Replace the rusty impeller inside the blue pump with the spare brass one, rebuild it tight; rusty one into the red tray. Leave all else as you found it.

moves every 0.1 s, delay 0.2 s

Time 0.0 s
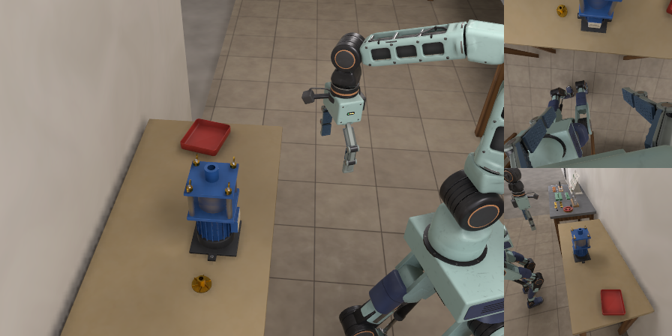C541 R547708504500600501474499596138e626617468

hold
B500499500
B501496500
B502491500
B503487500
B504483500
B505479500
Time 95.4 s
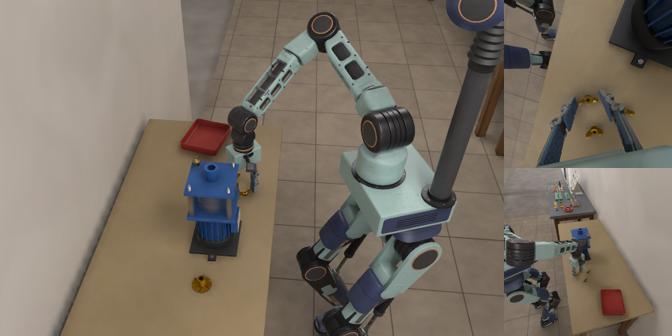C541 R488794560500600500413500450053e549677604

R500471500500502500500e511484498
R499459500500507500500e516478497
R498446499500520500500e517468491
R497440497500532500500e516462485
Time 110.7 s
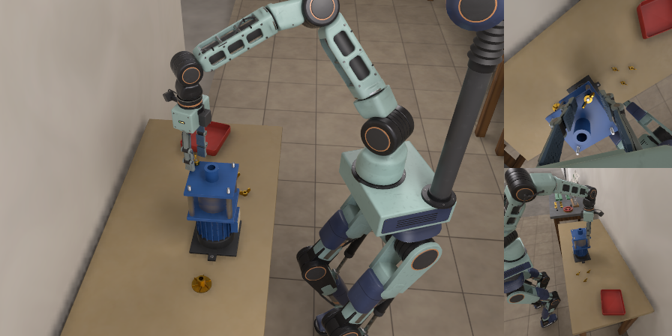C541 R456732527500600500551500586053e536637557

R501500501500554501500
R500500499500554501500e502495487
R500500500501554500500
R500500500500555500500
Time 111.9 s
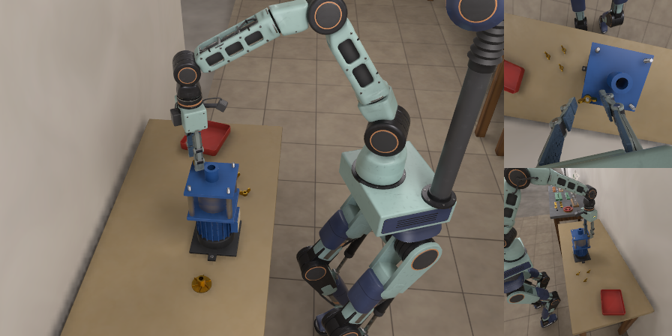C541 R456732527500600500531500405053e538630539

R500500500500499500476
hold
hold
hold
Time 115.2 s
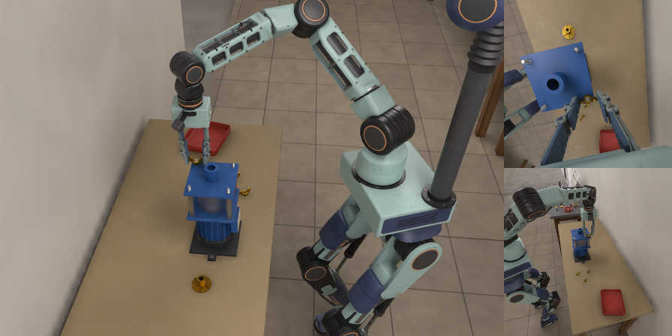C541 R456731527499600500401499484040e531651573

R500501498500445498500
R500501498499446498500
R500501498500445499500e492519509
R500501498500445499500
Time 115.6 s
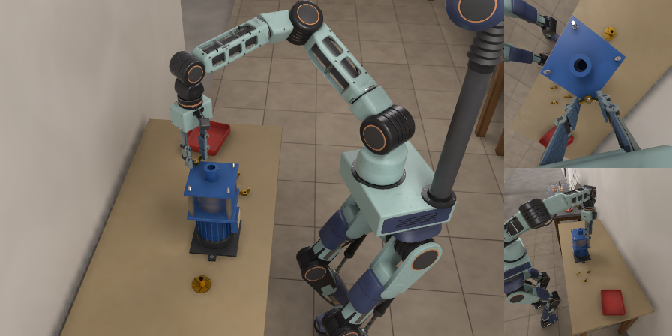C541 R456731527499600500436500423040e529657577

R499501498500447499500
R499501498500454499500e493515504
R499501498500463499513
R499501498500478500500
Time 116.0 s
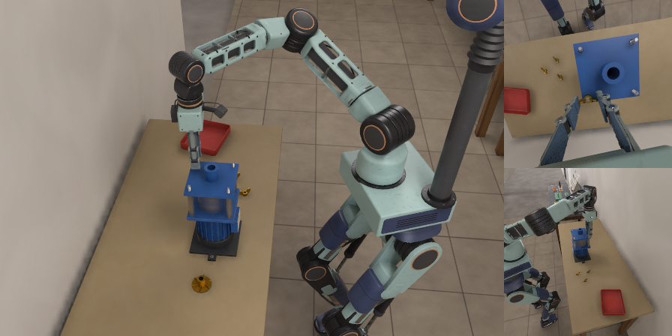C541 R456731528500600500511500401040e526664581

R500501498
hold
R500500500500503500500
R500500500500516500500
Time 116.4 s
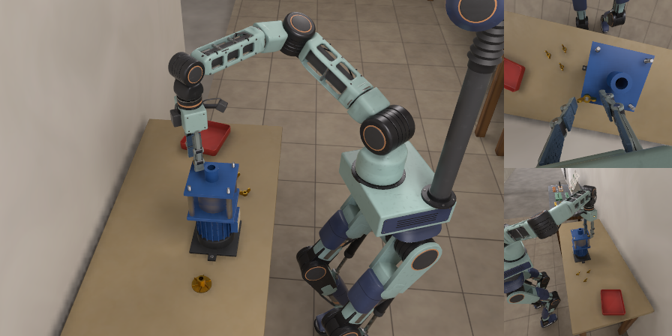C541 R456731527500600500537500407053e525667582

R500500500500531500500e502493497
R500500500500543500500
R500500500500549500500
R500500500500551501500e506485494
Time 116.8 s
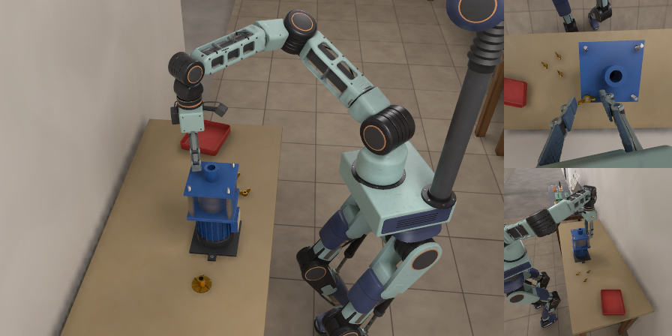C541 R456731527500600500505500400053e526666581

R500500500500552501500
R500500500500552500500
R500500500500551500500e505485491
R501500500500551501500
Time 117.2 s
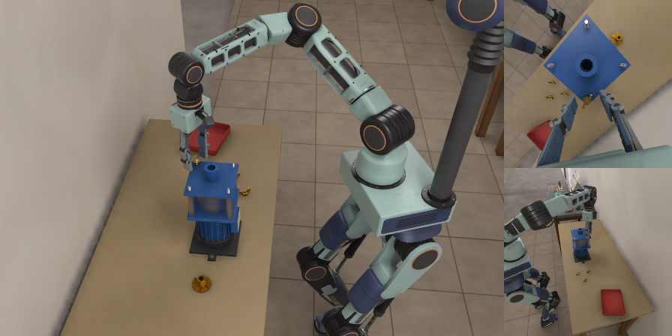C541 R456731527500600500434500425053e528659578

R501500501501551501500e506485490
R500499500501552500500
R499500500500552500500
R500500501500551501500e506486488
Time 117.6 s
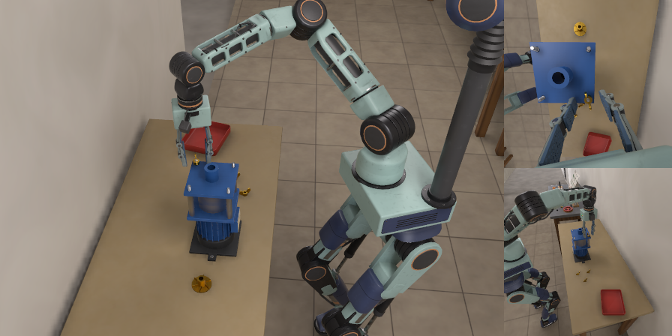C541 R456731527500600500400500493053e531652574

R501499501500551501500
R500500500500551500500
R500500500500550500500e503488486
R500500500500544500500
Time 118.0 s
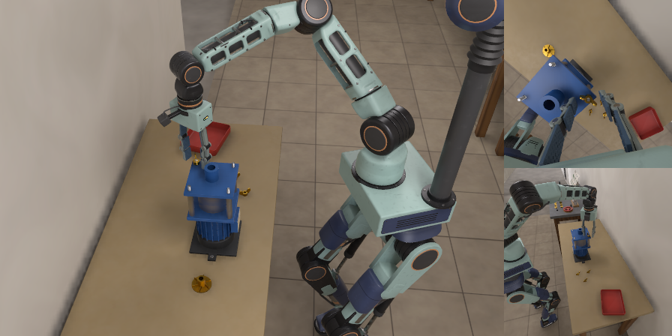C541 R456731527500600500424500565053e533645568

R500499500500534500500
R499499500501519501500
R500500500
hold
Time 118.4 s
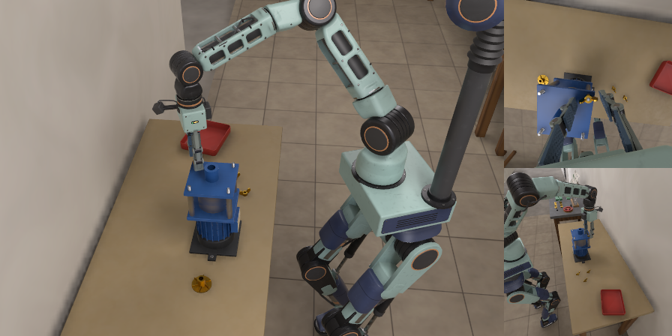C541 R456731527500600500475500597053e535640561

R500500500500499500476
R500500500
hold
hold
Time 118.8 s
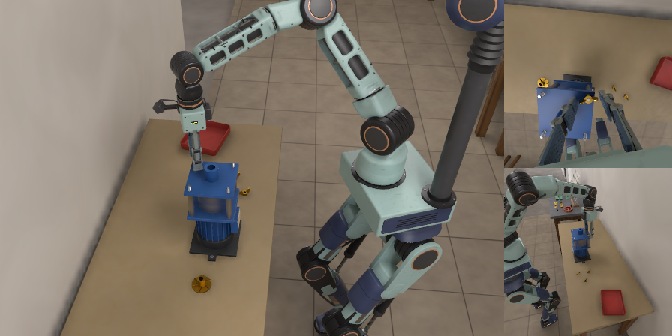C541 R456731527500600500475500597046e535640561

hold
hold
hold
hold
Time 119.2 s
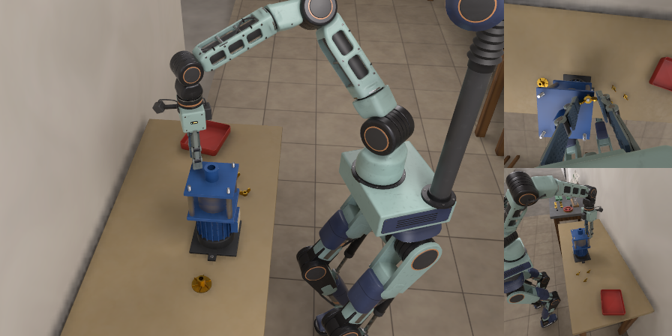C541 R456731527500600500475499597040e535640561

R500500499499484499500e497506508
R500500499499467499500
R500500499499456499500e496512515
R500500499499450499500
R500500499499448499500e495516517
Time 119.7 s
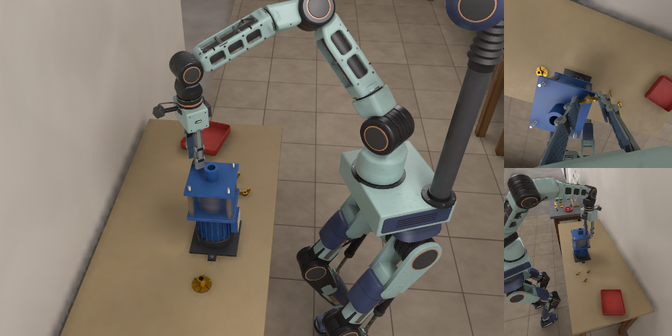C541 R456731527500600501438499578040e534643565

R500500499499448499500
R500500499499448499500
R500500499499448498500e493519515
R500500499499448498500
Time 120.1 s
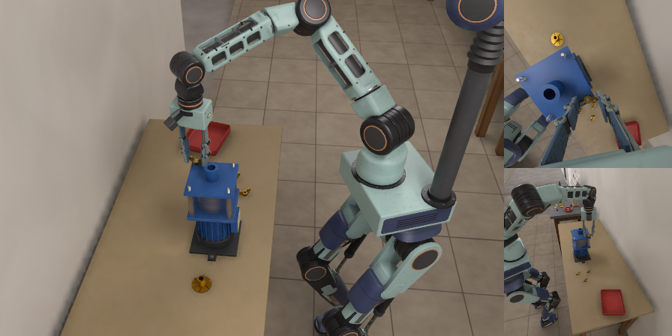C541 R456731527499600501402499521040e532647570

R500500499499449498500
R500500499500448498500e491519510
R499499498500447498500
R499498498500448499500
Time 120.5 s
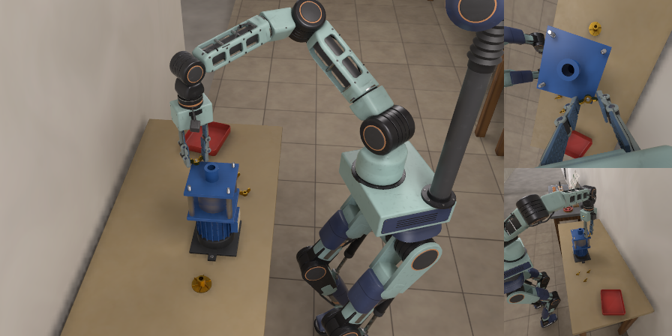C541 R456731527499600500416499446040e530654575

R499497498499449499500e493517508
R499497498499448499500
R499496498499449500500
R499495498499456500500e496512505
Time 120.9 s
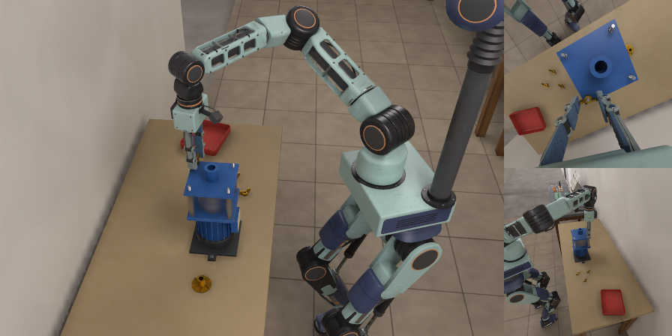C541 R456731528501600500479500402040e527662579

R499497498500465500500e495512504
R499500498499481500500
R500500498499493500500
hold
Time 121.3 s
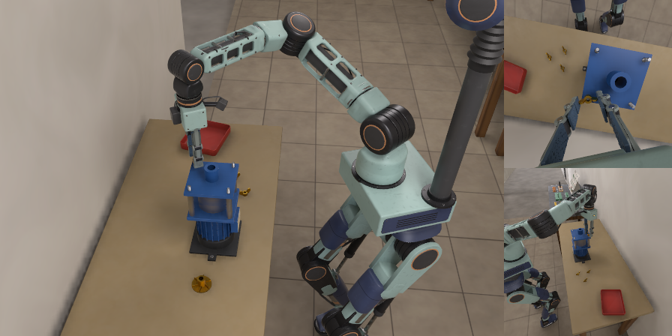C541 R456730527500600501537501407040e525667581

hold
R499494498
R500488499
R506481505500502500500
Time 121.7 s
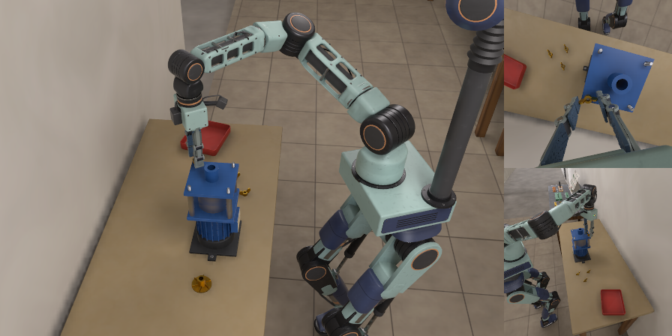C541 R456729527500600500540500409040e525667581

R514479515500505500500
R525485528500511500500
R533495538500518500500e540493528
R538506543500523500500
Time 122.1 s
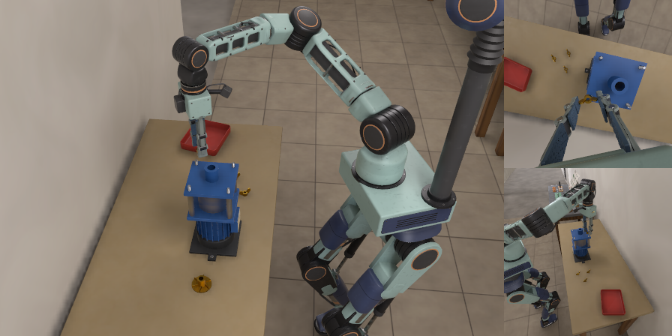C541 R460721532500600500536500407040e529664583

R539515543500526499500
R538524541500526499500
R535530538500526499500e544505521
R533537536500527499500e540508519
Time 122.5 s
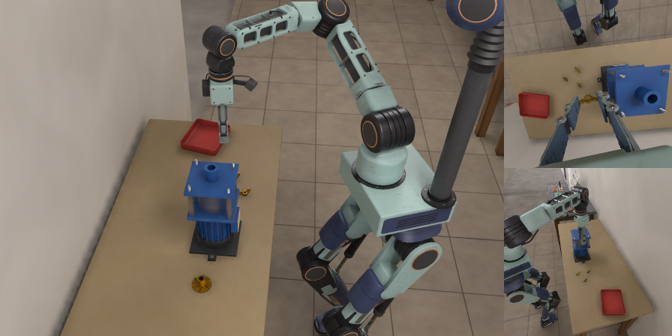C541 R477725550499600500501500400040e549661595

R530541533500527499500e536509515
R526546529500527500500e530509512
R522549524500526500500e523510510
R519553520500526500500e515512508
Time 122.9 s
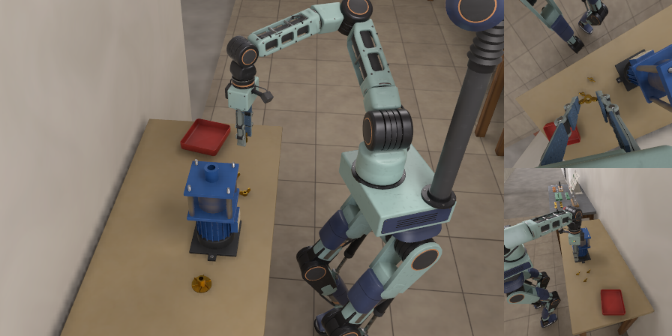C541 R491742565500600500461500408040e568664604

R516555517501526500500e510514508
R512554512501525500500e503516508
R508554509500523500500e496518507
R505549506500518500500e492520507
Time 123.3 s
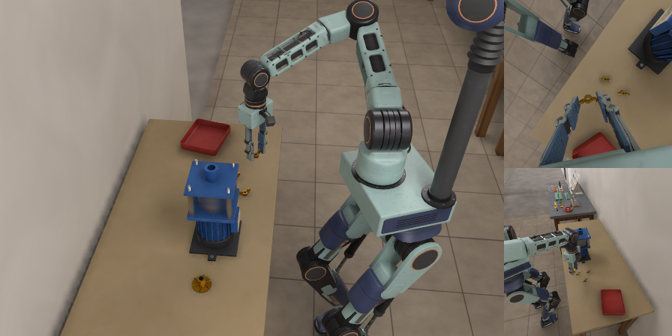C541 R498766574500600500428500430040e575670608

R503541503501511500500e491519506
R501532501501505501500e492516504
R501525500e494514503
R500516500
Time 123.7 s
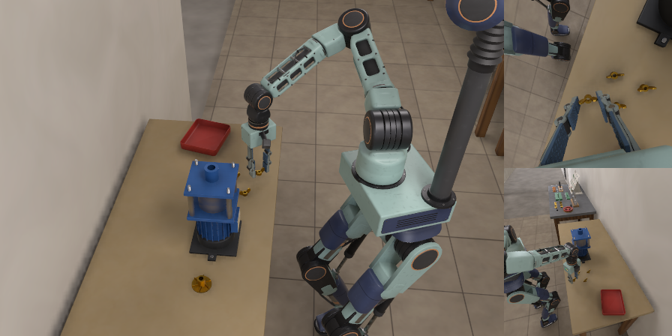C541 R500789576500600500414500450040e571680611

R500510500500500500500
hold
hold
R500502500500500500513
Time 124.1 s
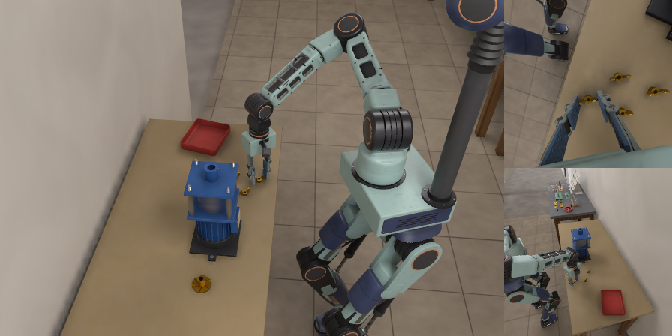C541 R500793576500600500414500450040e570683612

hold
hold
hold
hold
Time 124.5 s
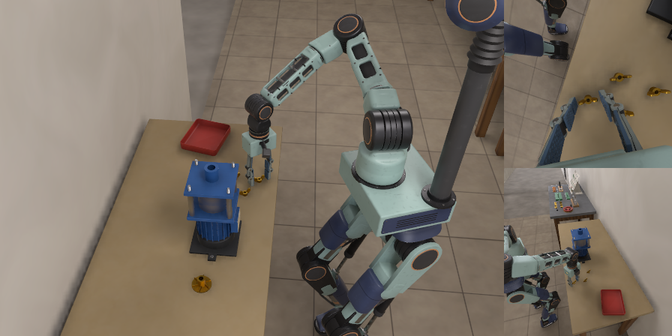C541 R500794576500600500414500450053e570683612

hold
R500493501
R500486501
R500473500500502500500e509485497
R500462498500505500503e510479494
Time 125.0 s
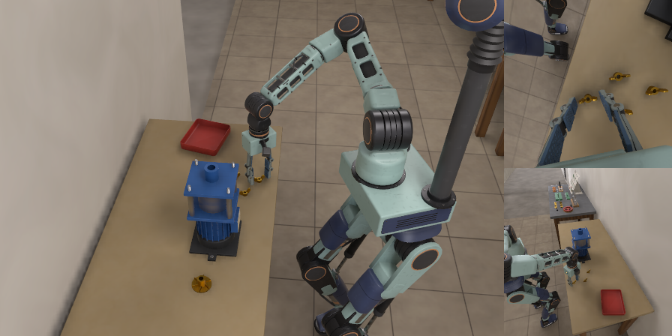C541 R500792576500600500414500450053e570682612

R498451496500513500500e510471490
R496443494500523499500e509466487
R495442490500531499500e505463483
R492442486500536500500e502461479
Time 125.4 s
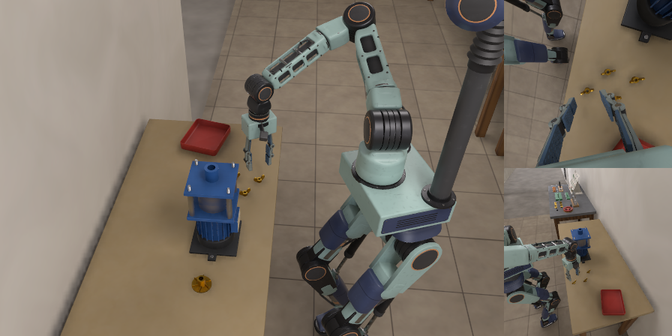C541 R499770575500600500405500468056e575669607

R490443480500538500500e497461475
R487445476500539500500e493462472
R484448471500539499500e488462468
R482451466500539500500e485464465
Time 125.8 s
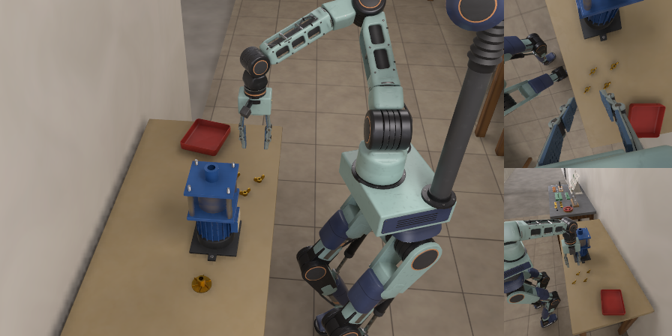C541 R495745567499600500403499522056e575651597

R480456462500538500500e483468463
R478459459500539500500e479470459
R476466455500538500500e477474458
R475472452500538500500e475478458
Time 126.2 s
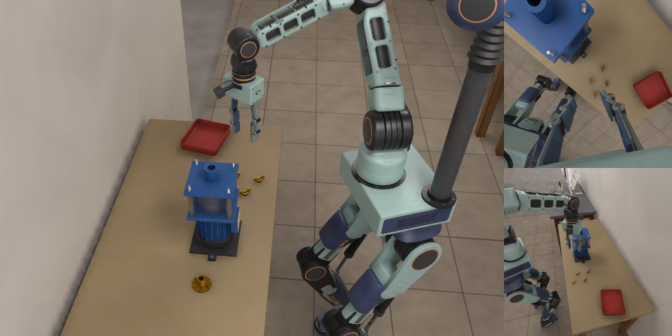C541 R488727553500600500426500567056e570640585

R473478449500538501500e472484459
R472485449500537501500e470491463
R474495451500532501500e468498469
R477506456500525501500e469504477
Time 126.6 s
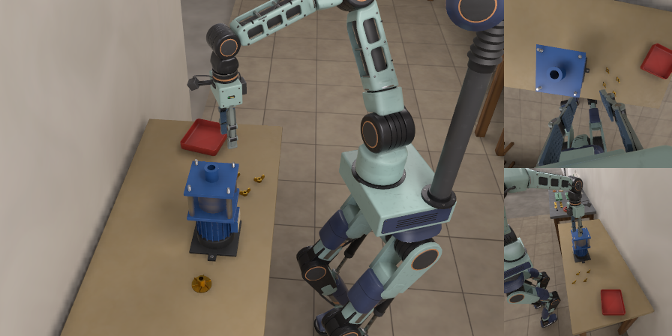C541 R477716531500600500475500597056e559630566

R483518468500516501500e473508487
R489527480500508501500
R495530491499503501500
R499527498
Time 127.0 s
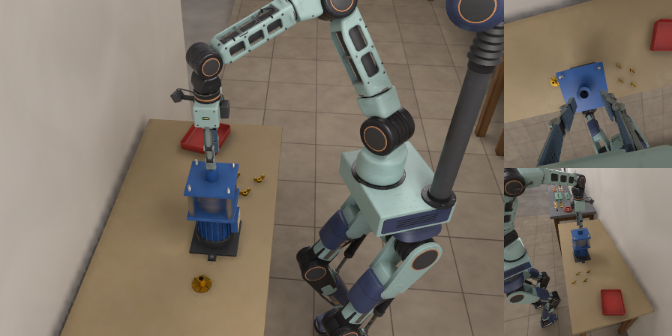C541 R469720514501600501507499600056e545631556

R501520501
R501512501500500500464
R500506500
hold
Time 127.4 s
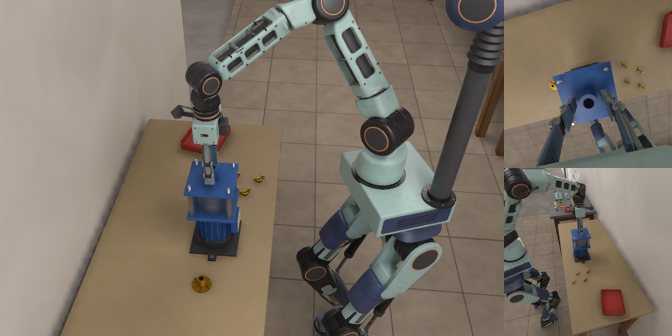C541 R468730513500600500509500600056e540634556

hold
hold
hold
hold
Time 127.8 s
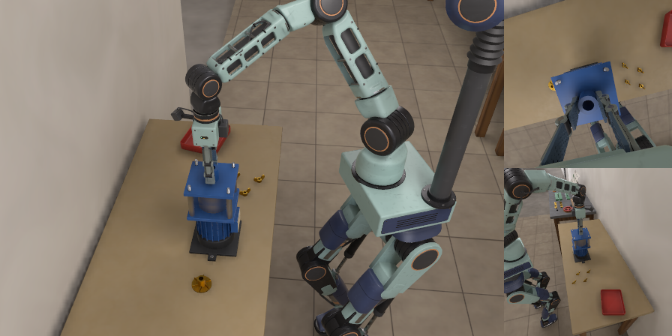C541 R468731513500600500509500600038e539635556

hold
R500494500
R500486500
R500475499e508494499
R501466495500500501500e509493497
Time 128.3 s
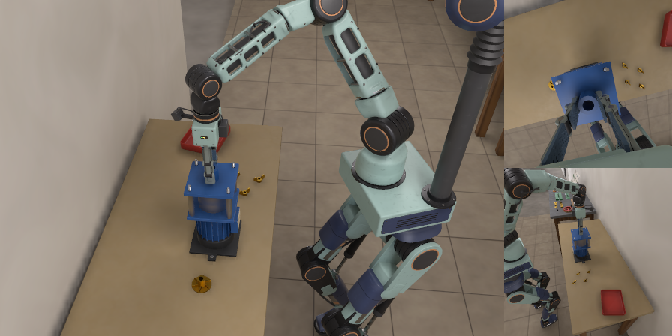C541 R468731513501600500509500600037e540634556

R502464481
R504469466
R505479452
R506488444e485502476
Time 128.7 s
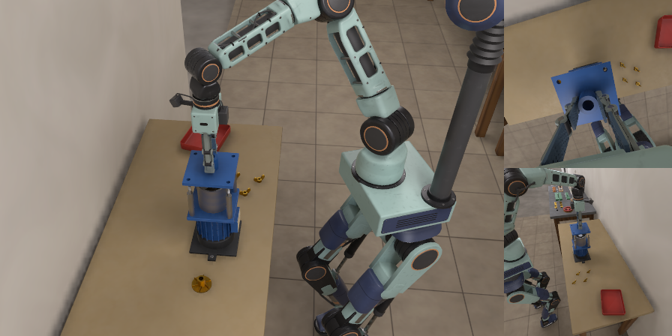C541 R468718509500600500509500600037e543631554

R506498441e481506477
R506505440e479508474
R507513442e478510473
R507519444e477512472
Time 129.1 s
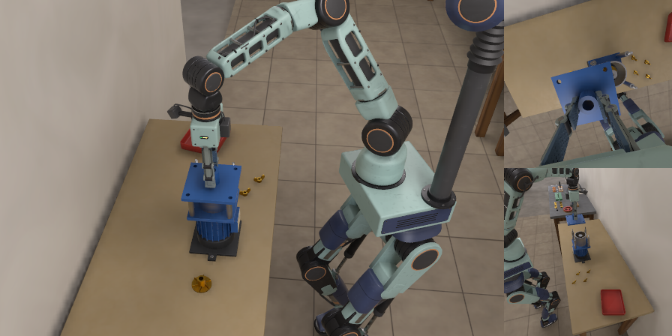C541 R471713483500600501509499600037e534633540

R506526447e477515472
R505532451e478517472
R505538456e479520473
R504542460e479522473
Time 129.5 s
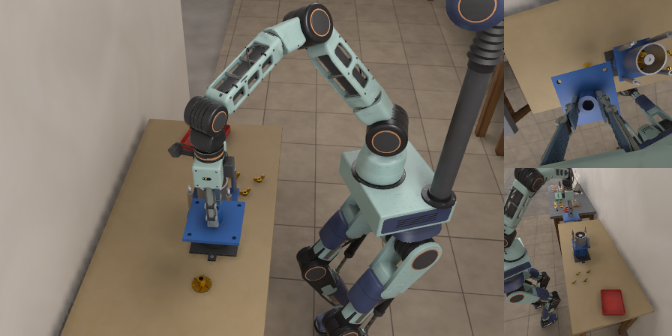C541 R474722461500600501509499600037e526638530

R504547466e480523475
R503551471e482524476
R503554476499499501500e483526478
R502555481e483528481
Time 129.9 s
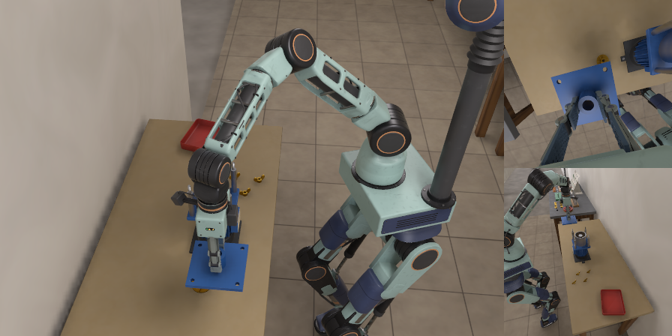C541 R476741443501600501509499600037e517648517

R501555487
R500554491
R500549495
R500542498
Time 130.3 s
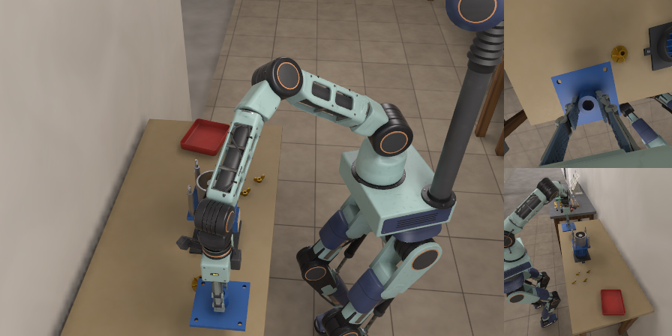C541 R477766434500600500508500600037e509660508

R500532500e491520496
R499522501e493515498
R500514501
R500508500
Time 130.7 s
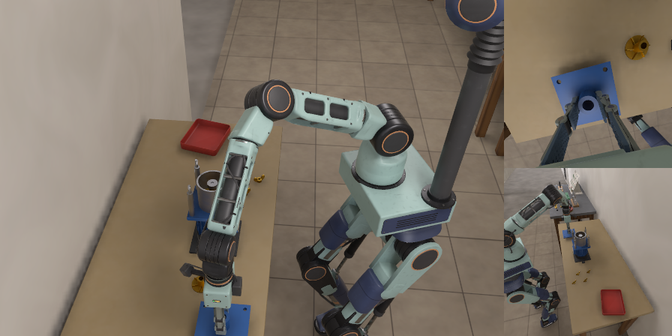C541 R477785432500600500508500600037e505670503

R501503500
hold
hold
hold
